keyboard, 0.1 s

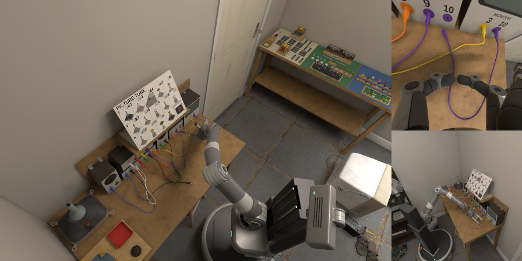R 120 1396 984, -27 85 46, 62 -21 76, 4, tips 0 -16 157, 30 124 157, 0 11 158, -30 124 157. Camera 1460, 6 81 59, 100 -7 0

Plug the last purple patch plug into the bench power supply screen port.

> z3
